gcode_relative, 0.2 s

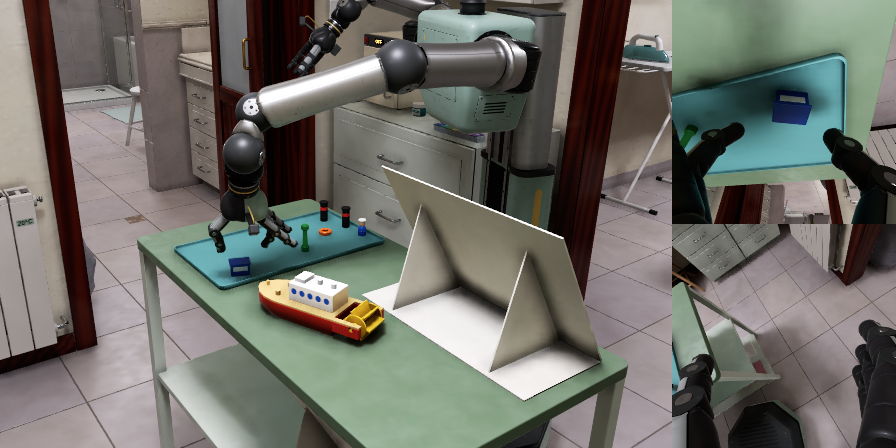R 372 -468 302, 68 4 -73, -16 -97 -20, 126, tips 0 -75 145, 23 74 147, 0 74 147, -23 74 147. L 687 276 80, -2 -36 -93, 100 -4 -1, 72, tips 0 46 144, 23 -100 131, 0 -44 146, -23 -97 134. Base. Camera 900 1586 654, -28 -88 -37, -95 30 1

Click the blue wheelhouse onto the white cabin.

T1 G91 G1 X0.1 Y-0.3 Z-0.2
T2 G91 G1 X5.4 Y-12.5 Z-12.7 A-0.1 B-0.1 C-1.5 S72.8
